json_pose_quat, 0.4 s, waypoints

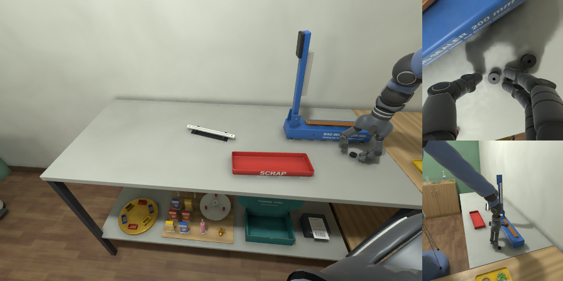R 413 -817 25, 3 4 -100, -89 -46 -4, 40, tips 0 -32 177, 15 30 178, -15 31 178. Camera 129 -45 590, 69 -32 -65, -42 -91 -1
{"arm": {"position": [0.413, -0.817, 0.025], "rotation": [0.025, -0.854, 0.519, 0.000], "gripper": 0.040, "thumb": [0.000, -0.032, 0.177], "index": [0.015, 0.030, 0.178], "middle": [-0.015, 0.031, 0.178]}}

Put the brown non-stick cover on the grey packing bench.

{"arm": {"position": [0.438, -0.822, 0.125], "rotation": [0.001, -0.855, 0.519, -0.004], "index": [0.015, 0.031, 0.178]}}
